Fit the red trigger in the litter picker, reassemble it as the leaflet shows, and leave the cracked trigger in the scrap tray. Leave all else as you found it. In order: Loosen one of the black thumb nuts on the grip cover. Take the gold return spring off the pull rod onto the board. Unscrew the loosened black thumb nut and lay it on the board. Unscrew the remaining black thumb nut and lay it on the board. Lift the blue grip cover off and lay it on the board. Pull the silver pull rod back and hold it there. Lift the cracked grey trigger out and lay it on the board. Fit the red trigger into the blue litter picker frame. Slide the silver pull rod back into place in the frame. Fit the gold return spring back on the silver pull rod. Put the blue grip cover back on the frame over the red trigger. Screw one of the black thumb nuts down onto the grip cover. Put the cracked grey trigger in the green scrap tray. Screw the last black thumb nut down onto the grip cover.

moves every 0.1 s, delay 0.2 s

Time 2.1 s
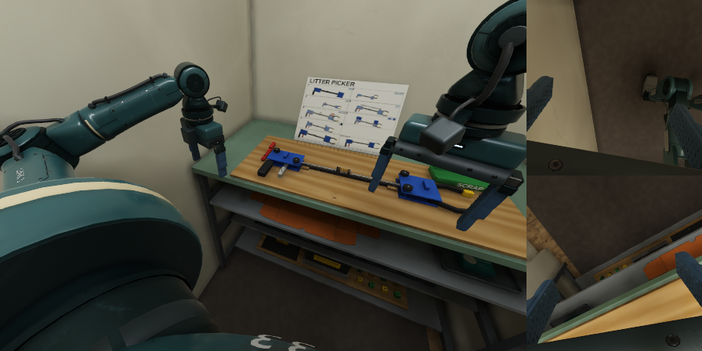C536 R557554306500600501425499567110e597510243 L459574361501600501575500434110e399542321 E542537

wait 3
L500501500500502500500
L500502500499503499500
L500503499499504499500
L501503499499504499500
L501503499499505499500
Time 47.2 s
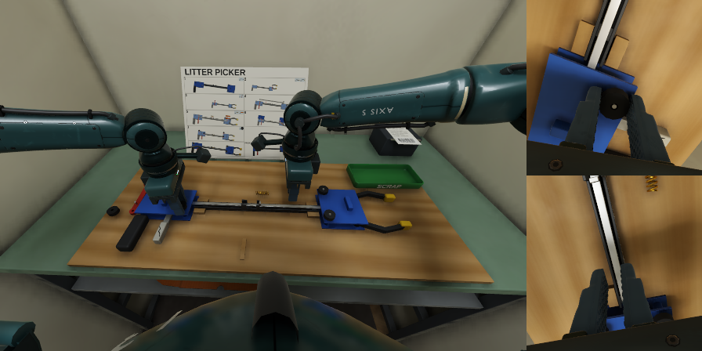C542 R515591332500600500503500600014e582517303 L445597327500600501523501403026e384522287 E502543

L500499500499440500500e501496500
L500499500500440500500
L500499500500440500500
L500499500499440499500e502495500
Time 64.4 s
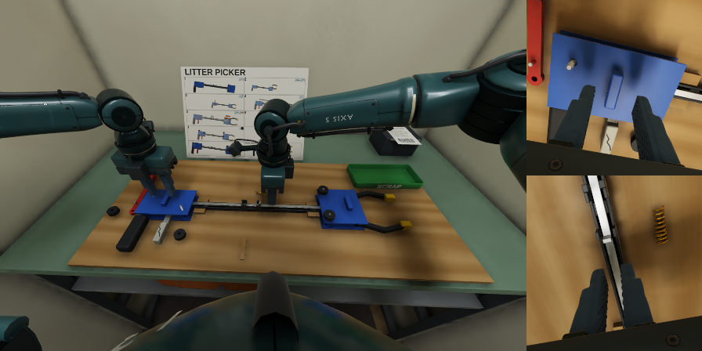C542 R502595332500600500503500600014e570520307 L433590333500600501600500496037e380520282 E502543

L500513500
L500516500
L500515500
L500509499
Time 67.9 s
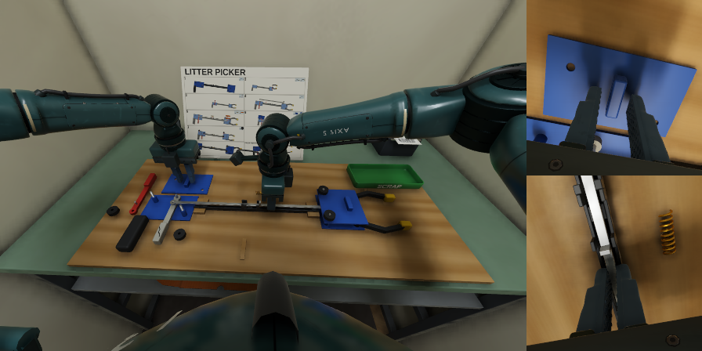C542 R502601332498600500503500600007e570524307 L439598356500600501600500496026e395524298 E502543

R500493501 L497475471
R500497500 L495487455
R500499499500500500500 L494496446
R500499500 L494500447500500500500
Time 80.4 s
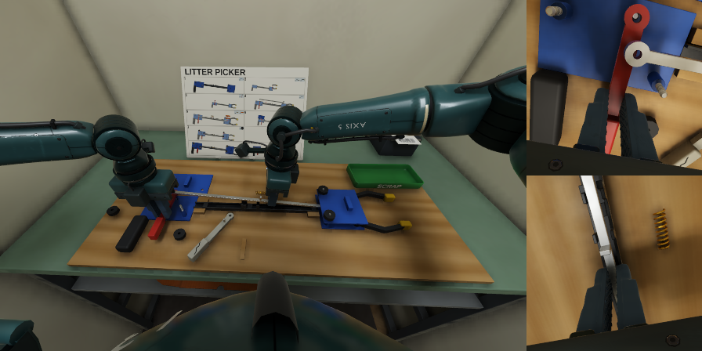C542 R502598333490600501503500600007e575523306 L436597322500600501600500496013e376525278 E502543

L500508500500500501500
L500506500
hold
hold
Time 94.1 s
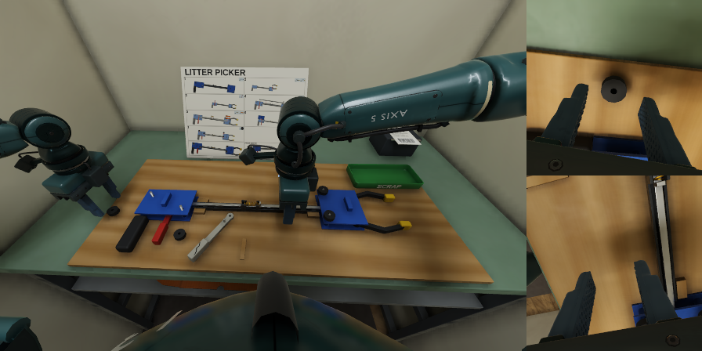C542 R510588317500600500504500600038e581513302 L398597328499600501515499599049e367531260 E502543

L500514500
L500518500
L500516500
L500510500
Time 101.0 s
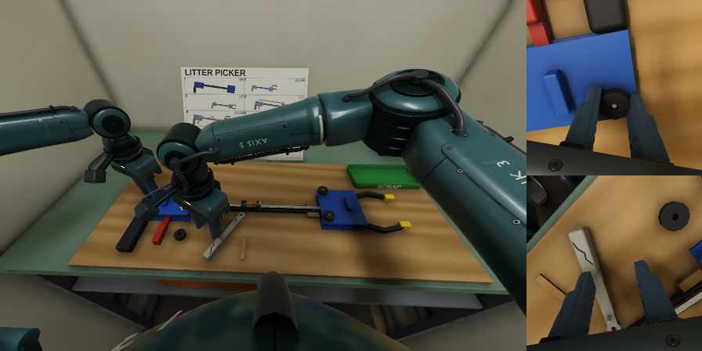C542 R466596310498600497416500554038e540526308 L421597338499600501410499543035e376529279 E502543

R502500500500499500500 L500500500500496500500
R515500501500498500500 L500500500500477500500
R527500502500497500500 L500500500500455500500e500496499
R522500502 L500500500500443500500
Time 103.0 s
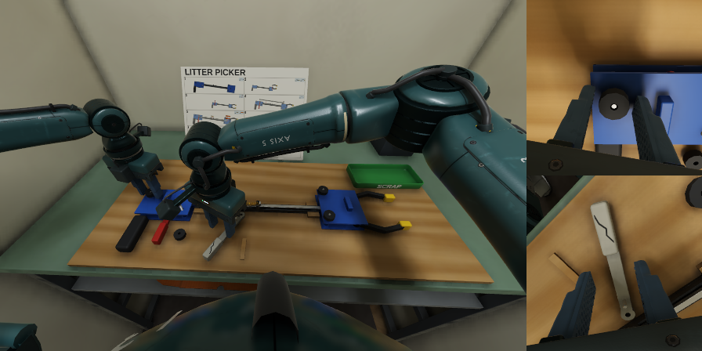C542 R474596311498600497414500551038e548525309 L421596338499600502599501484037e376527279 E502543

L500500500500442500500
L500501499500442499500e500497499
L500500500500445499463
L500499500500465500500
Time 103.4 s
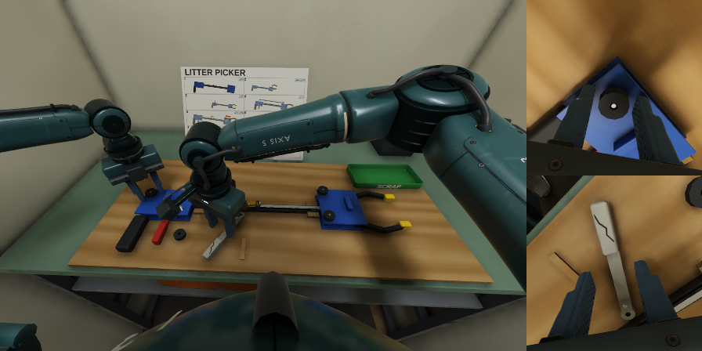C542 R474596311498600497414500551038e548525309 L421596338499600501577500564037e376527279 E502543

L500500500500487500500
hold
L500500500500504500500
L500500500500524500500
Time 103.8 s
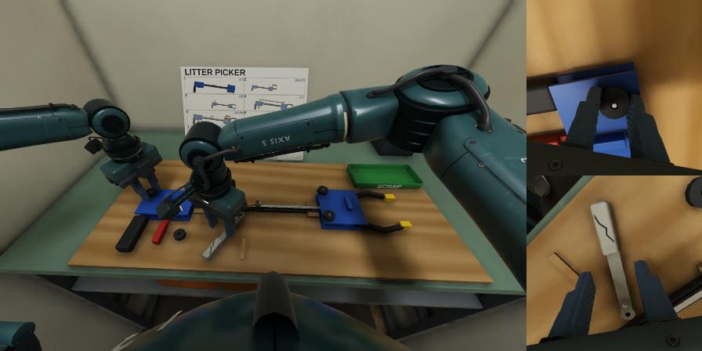C542 R474596311498600497414500551038e548525309 L421596338500600502544499590025e376526279 E502543

L500500500500545500500
L500500500500556500500e500501500
L500500500500559500500
L500500500500559500500
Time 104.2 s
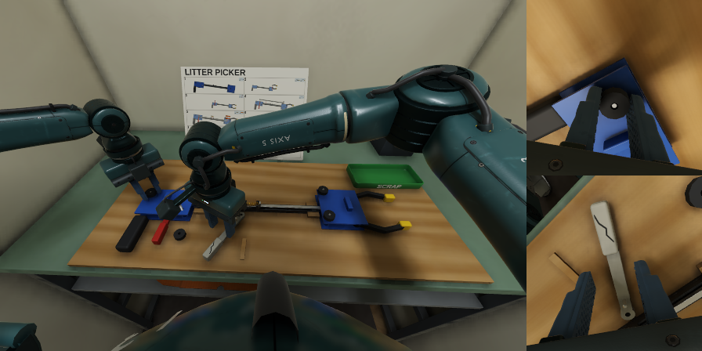C542 R474596311498600497414500551038e548525309 L421596338500600501577499563025e376527279 E502543

L500500500500559500500e500499500
L500500500500559500500
L500500500500559500500
L500500500500559500500
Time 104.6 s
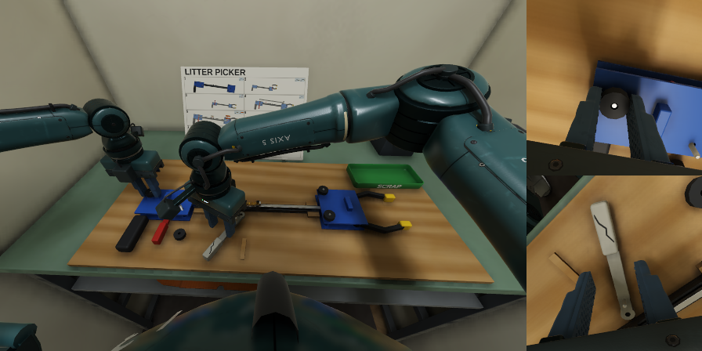C542 R474596311498600497414500551038e548525309 L421596338500600501599501483025e376527279 E502543

L500500500501559500500e500500500
L500500500501558500500
L500500500500558500500
L500500500501559500500e500501500
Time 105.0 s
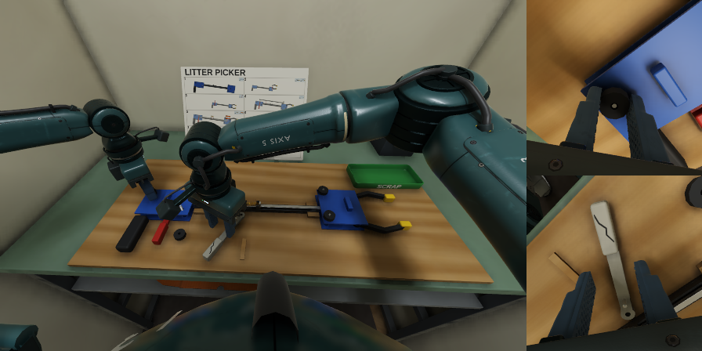C542 R474596311498600497414500551038e548525309 L421597338500600501551501414025e376528279 E502543

L500500500501559500500
L500500500501559500500
L500500500501558500500e501500501
L500500500501559500500
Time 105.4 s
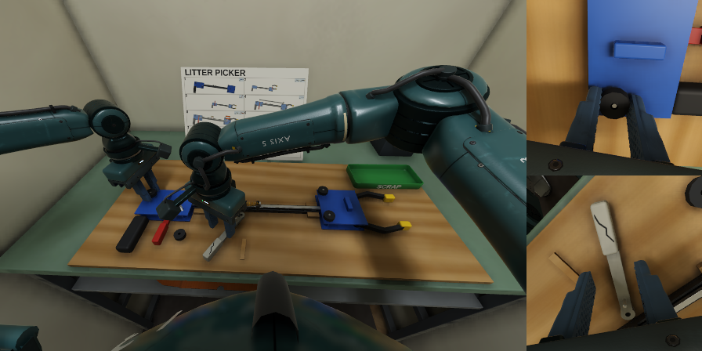C542 R474596311498600497414500551038e548525309 L421597338500600501469501405025e376528279 E502543

L500500500501559500500
L500500500500559500500
L500500500500559500500e500501500
L500500500500559500500
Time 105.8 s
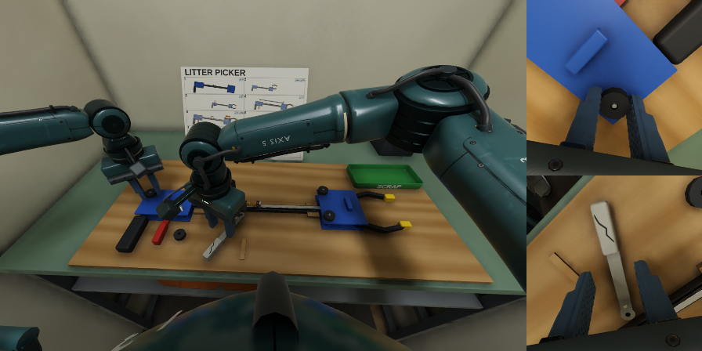C542 R474596311498600497414500551038e548525309 L421597338499600501404500472025e376529279 E502543

L500501500500554500500e501499501
L500500500500535500500
hold
L500500500500502500500
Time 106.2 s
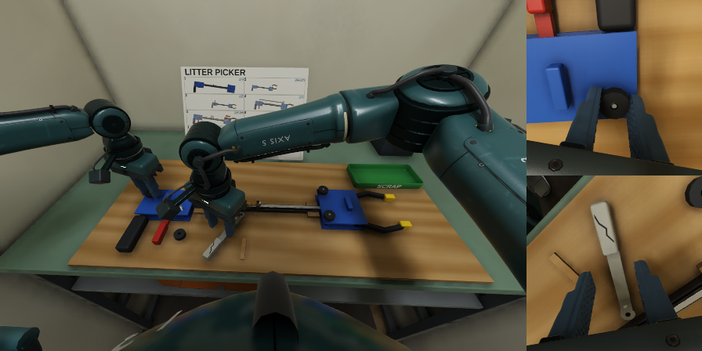C542 R474596311498600497414500551038e548525309 L421596338499600501409499542025e376529279 E502543

hold
L500500500500500500512
hold
hold
hold
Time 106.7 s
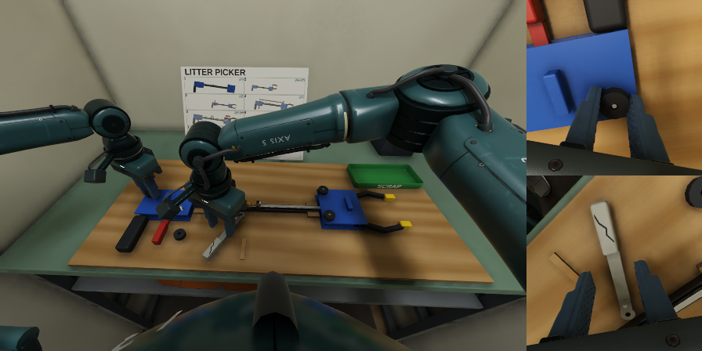C542 R474596311498600497414500551038e548525309 L422596338499600501410499543028e376529279 E502543

R500501500500500500488 L500500500500496500500
R499510499 L500500500500476500500
R499519499 L500500500500455500500
R500521500 L500501500500444500500e500499500
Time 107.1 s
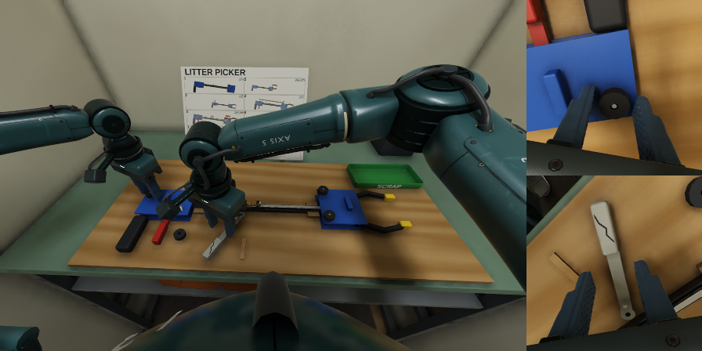C542 R474596311498600497414500551031e548526309 L422596338499600501408499538037e376529279 E502543

R500516500500500501500 L500501500500442500500
R500509500 L500500500500442500500e501497501
R500504500500500500474 L500500500500441500500
R500500500 L500499500500441500500
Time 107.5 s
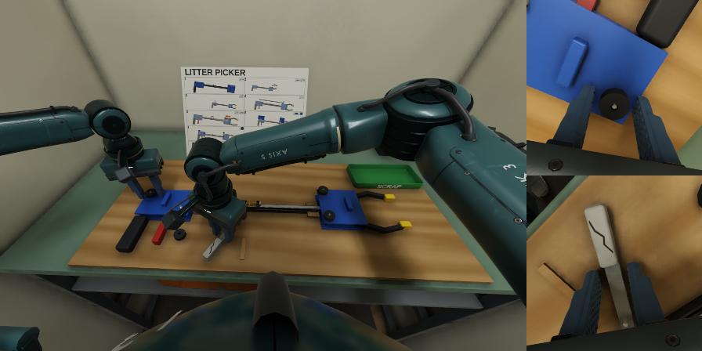C542 R473604311497600497414499550026e547529309 L422597338499600501408500460037e376529279 E502543

L500500500500442500500e500497499
L500500500500441500500
L500500500500441500500
L500500500500442500500
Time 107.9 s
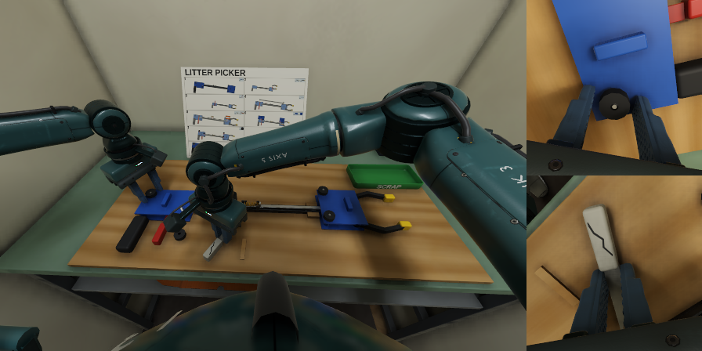C542 R473604311497600497414499550013e547529309 L421597338499600501460501408037e376528279 E502543

L500500500500441500500e500497500
L500500500500441500500
L500500500500442500500
L500501500500441500500e501499501
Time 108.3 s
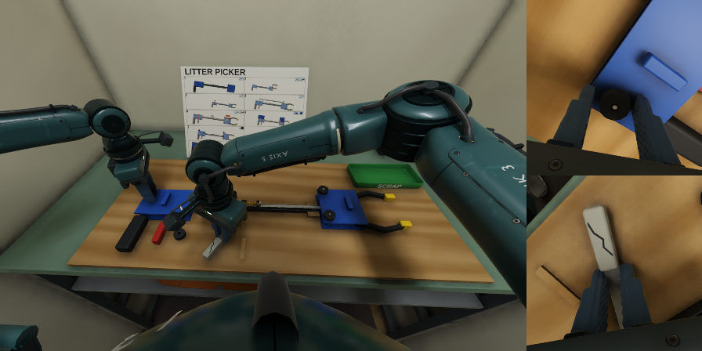C542 R473604311497600497414499550013e547529309 L421597338499600501544502410037e376528279 E502543

L500500500500441500500
L500499500500441499500
L500500500500441499500e499498498
L500500500500442500500
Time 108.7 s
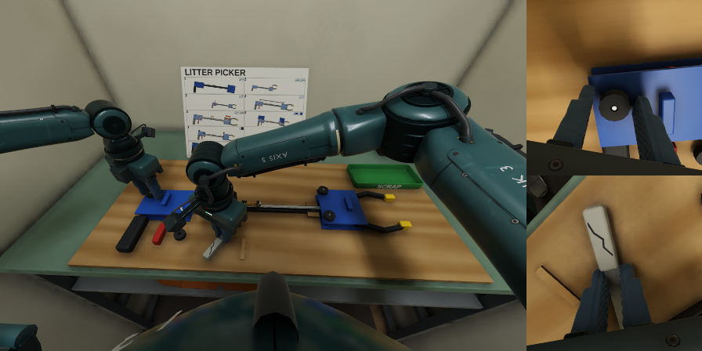C542 R473604311497600497414499550013e547529309 L421597338499600501596501474037e376527279 E502543

R500500500 L501500500500441500500
L500500500500441500500e500498500
L499500500500445500463
L500499500500465500500
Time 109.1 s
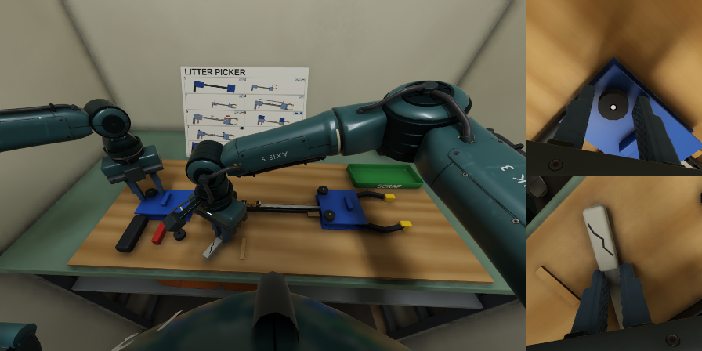C542 R473604311497600497414499550013e547529309 L422596338499600502583500556037e376527279 E502543

hold
hold
L500500500500504500500
L500500500500524500500
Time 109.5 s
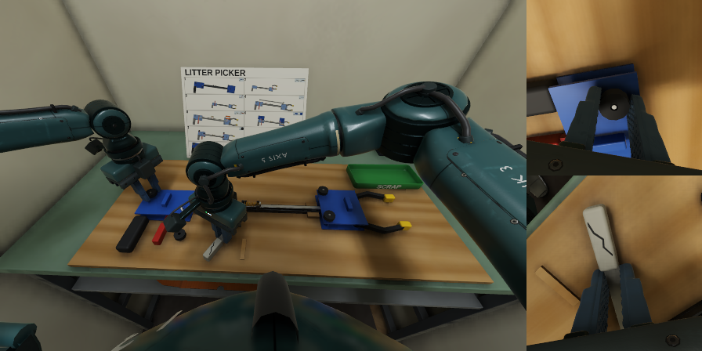C542 R473604311497600497414499550013e547529309 L421597338499600501544499590026e376527279 E502543

L500500500500545500500e501499501
L500500500500556500500
L500500500500559500500
L500500500500559500500e500501500
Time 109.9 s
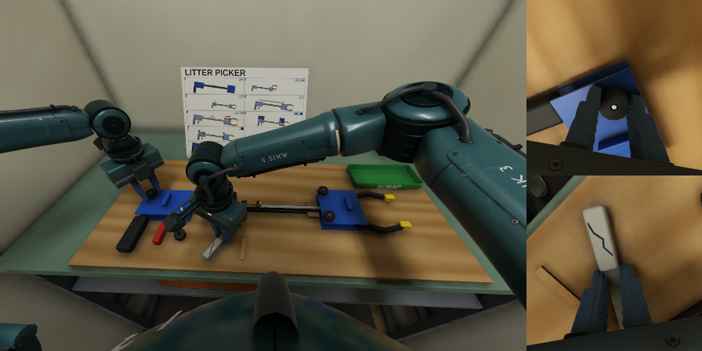C542 R473604311497600497414499550013e547529309 L421597338499600501571500571026e376527279 E502543

L500500500500559500500
L500500500500558500500
L500500500500559500500e500500500
L500500500500559500500
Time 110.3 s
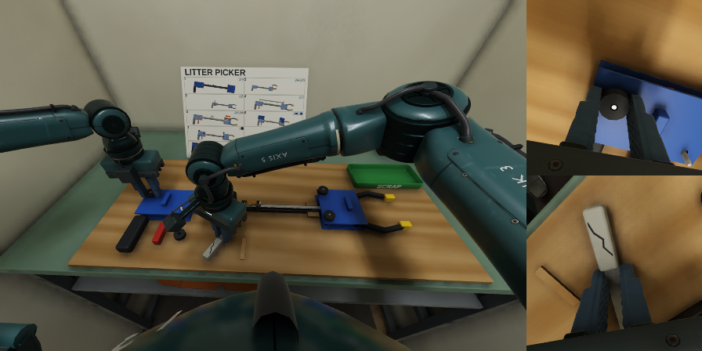C542 R473604311497600497414499550013e547529309 L421597338499600501600501493026e376527279 E502543

L500501500500559500500
L500501500500558500500e500501500
L499501500500559500500
L499501500500559500500
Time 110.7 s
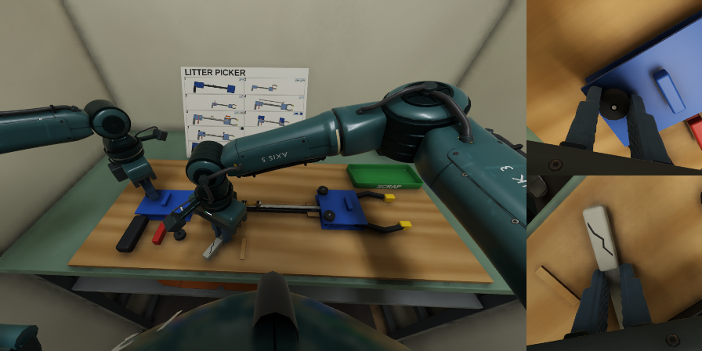C542 R473604311497600497414499550013e547529309 L422597338500600501560501420026e376528279 E502543

L499501500500559500500e500500500
L500501500500559500500
L500501500501559500500
L500501500501559500500e500501500
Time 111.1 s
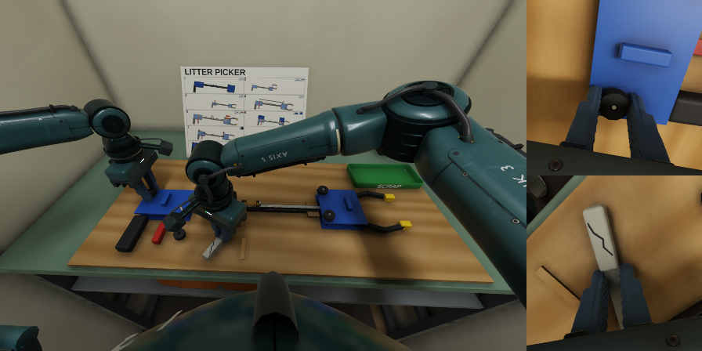C542 R473604311497600497414499550013e547529309 L421596338500600501480501402026e376528279 E502543

L500501500500559500500
L500501501500559500500
L500501501501559500500e500501500
L500501500501559500500
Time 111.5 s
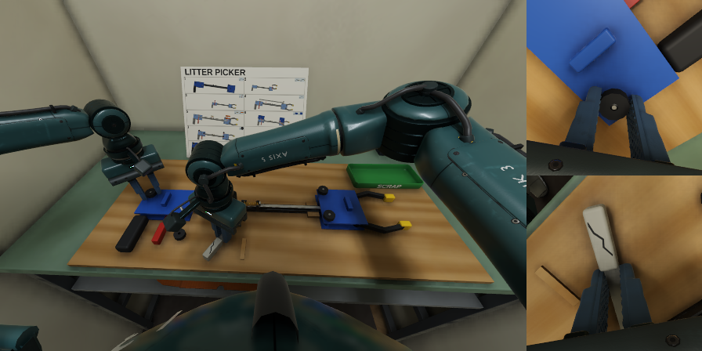C542 R473604311497600497414499550013e547529310 L421597338499600501408500461026e376529279 E502543

L500501500500555500500
L500501500500535500500
hold
L500501500500502500500
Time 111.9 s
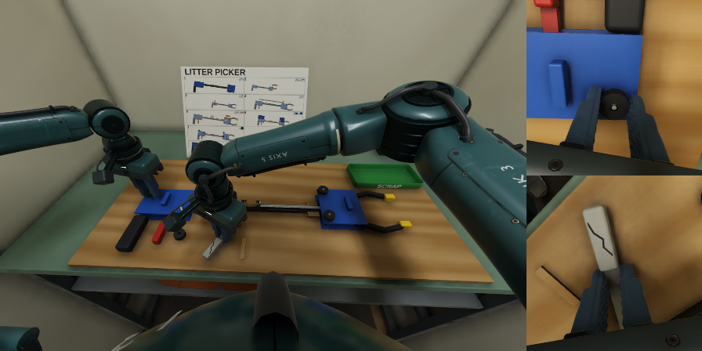C542 R473604311497600497414499550013e547529309 L421597338499600501406499533026e376529279 E502543

hold
L500501500500500500512
hold
hold
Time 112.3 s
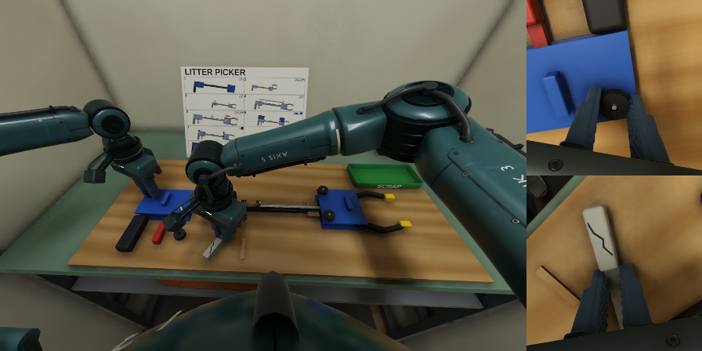C542 R473604311497600497414499550013e547529310 L421597338499600501410499544026e376530279 E502543

hold
R500497500 L500499500500495500500
R500483500 L500499500500476500500e501497501
R502468501 L500500500500455500500
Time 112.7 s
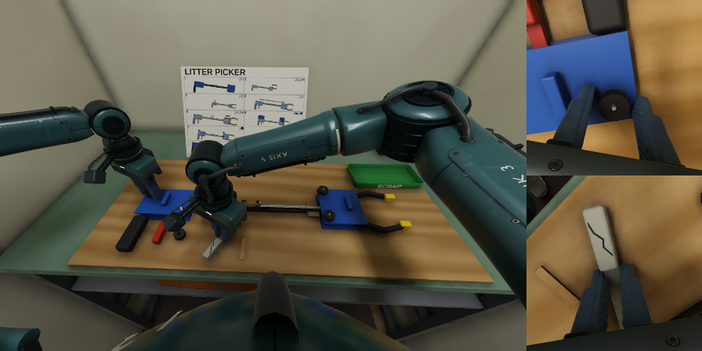C542 R473604311497600497414499550013e547529309 L421597338499600501410499544038e376530279 E502543

R510463504500502500500 L501500500500444500500
R520467509500505500500 L500500500500441500500e501499501
R533480515500509500500e533485497 L500500501500441500500
R544492520500512499500e541491496 L500500500500441500500
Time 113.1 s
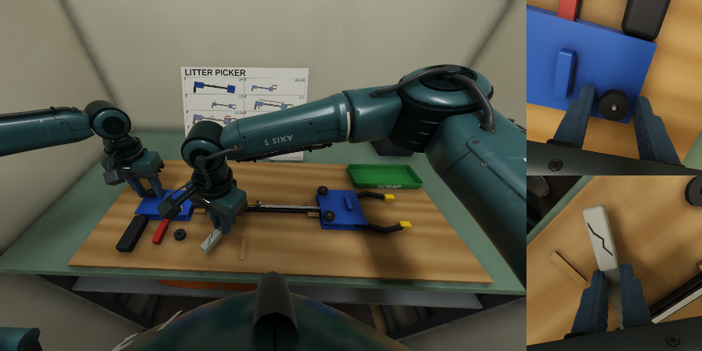C542 R475593312497600497414499551013e550524309 L422597338500600501400500491038e376530279 E502543

R549499522499513499500e544498495 L500500500500442500500
R551500523500514500500e545499492 L500500500500441500500
R551501522500514500500e542500490 L500500500500441500500
R550500522500513499500e540500488 L500500500500441500500
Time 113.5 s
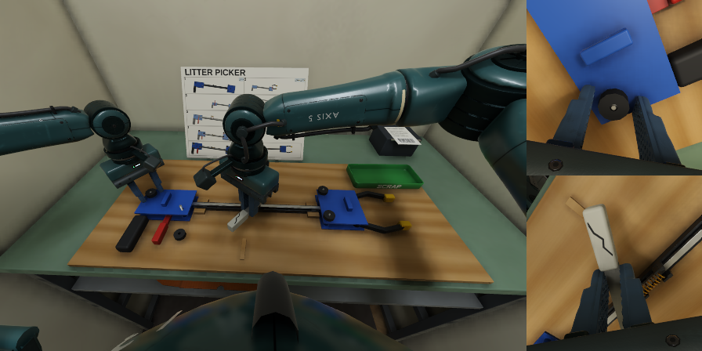C542 R495588321497600497425499566013e571520306 L421597338500600501451501413038e376529279 E502543

R550500522500513499500e536501487 L500500500500442500500
R550500523500513500500e536502485 L500500500500441500500
R550500523500513500500e532503485 L501500500500441500500
R550500523500513500500e530503484 L501500500500441500500
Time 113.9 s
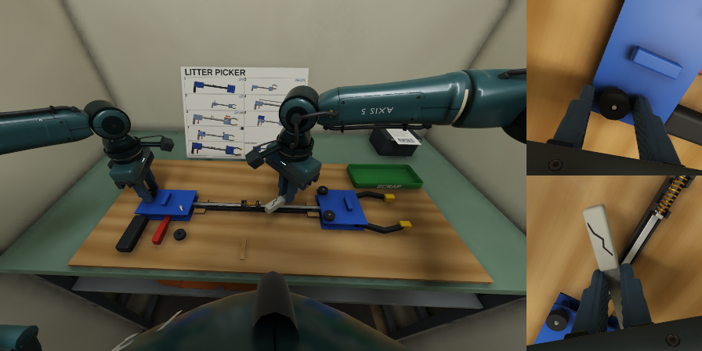C542 R516588330497600498440499580013e588520301 L421597338499600502533502406038e376528279 E502543

R550500523500514499500 L500500500500441500500
R551500522500514499500 L500500500500442499500e500497499
R550500522501513500500 L499500500500442499500
R550500523501513500500 L500500500500441500500
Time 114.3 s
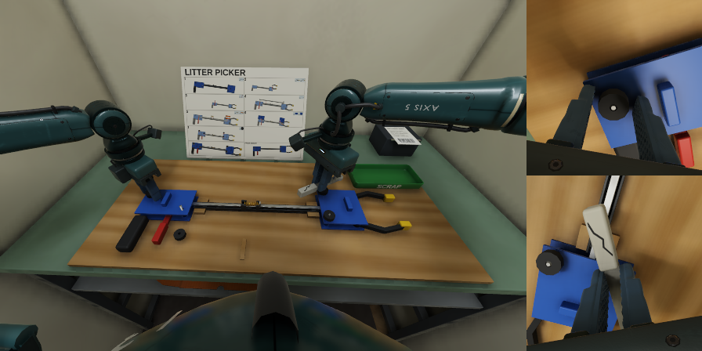C542 R538588340496600499457500590013e599522294 L422597338499600502593502464038e376527279 E502543

R550500523500513500500 L500500500500441500500
R550500523500513500500 L500500500500442500500e501497501
R550500522500513499500 L500500500500442499500
R546500520500512499500 L501500500500445499463
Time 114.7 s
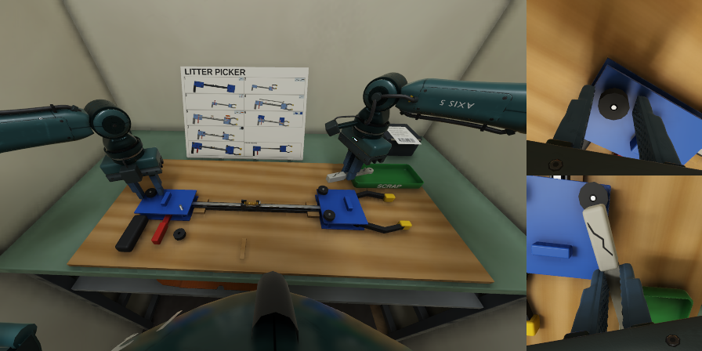C542 R559588349496600500475499597013e606524289 L421597338499600502588500547038e376527279 E502543

R529500513500508500500 L500501499500465500500
R511500505 L499500500500487500500
hold
R502500501500501499500 L500499500500504500500
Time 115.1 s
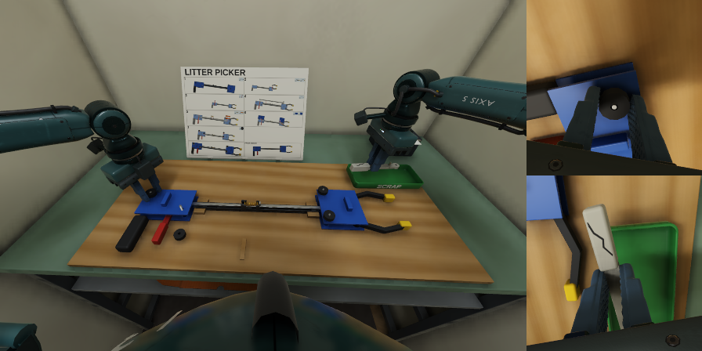C542 R575588356496600500489500599013e608526288 L421597338499600502546499589027e376527279 E502543

R519501509500506500500 L500499500500524500500e501498501
R536503517500511500500 L500500500500546500500
R534513515500509500500 L500500500500557500500
R520519509501504500500 L500500500500559500500e500501500
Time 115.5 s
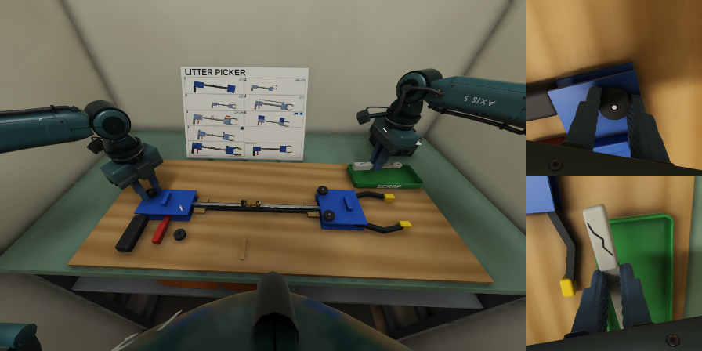C542 R578588358496600500493500600013e608526288 L421597338499600502556499583026e376527279 E502543

R508514504 L500500500500560500500
R503505501 L500500500500560500500
L500500500500560500500e500500500
Re499496501 L500500500500560500500
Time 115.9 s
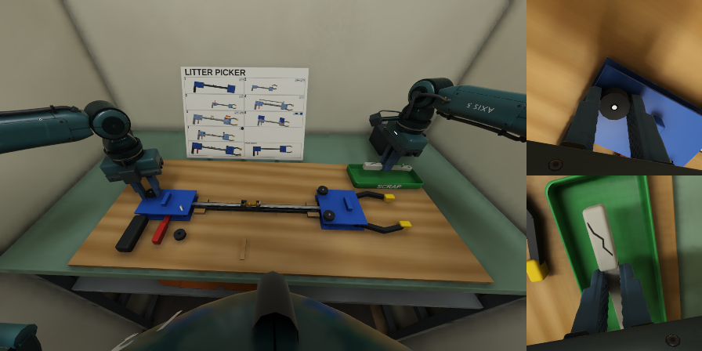C542 R588594362496600501501499600013e607529289 L421597338500600501600500502026e376528279 E502543

L501500500500560500500
L501500500500560500500
L500500500500559500500e500500500
L500500500501560500500
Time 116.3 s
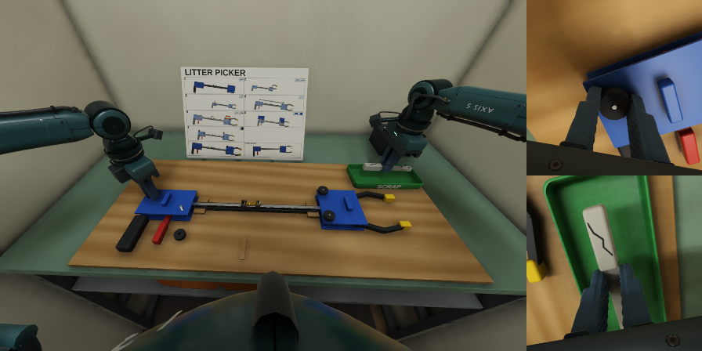C542 R589594362496600501501499600013e607529289 L421597338500600501574501432026e376528279 E502543

R500500500 L500500500501560500500
L500500500501560500500e500501500
L500500500501560500500
L500500500501560500500
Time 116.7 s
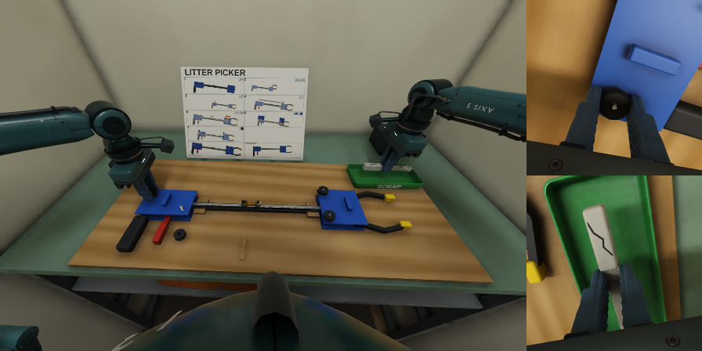C542 R588594362496600501501499600013e607529289 L421597338500600501485501401026e376528279 E502543

L500500500501560500500e500501500
L500500500501560500500
L500500500501560500500
L500500500500556500500e500501500
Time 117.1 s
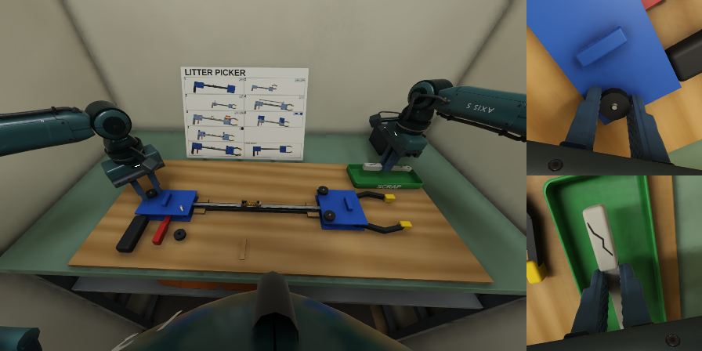C542 R588594362496600501501499600013e607529289 L421597338499600501415500448026e376529279 E502543

L500500500500536500500
hold
hold
hold
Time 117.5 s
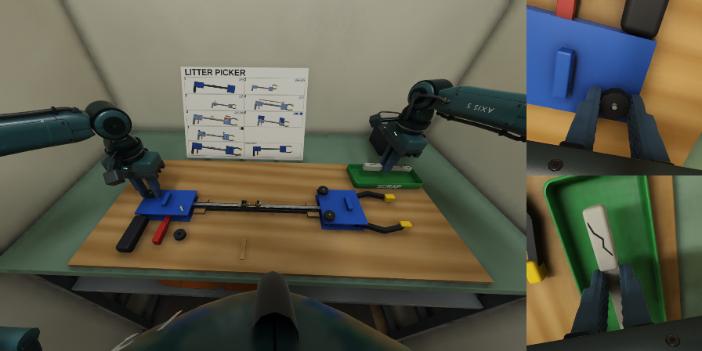C542 R588594362496600501501499600013e607529289 L422597338499600501400499508026e376529279 E502543

L499500500500501500511
hold
L500500500500501500500
hold
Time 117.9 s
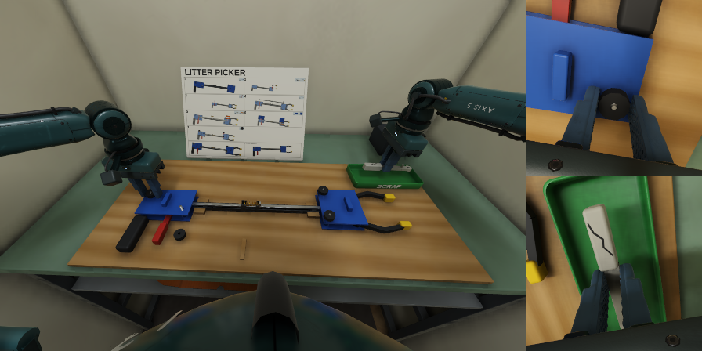C542 R588594362496600501501499600013e607529289 L421597338499600502400499509034e376529279 E502543

R500506500 L501492499500488500500
R500516500499501500500 L502478498500466500500
R500522500 L508474492500450500512e499489496
R500520500 L517481482500445500500e499489496
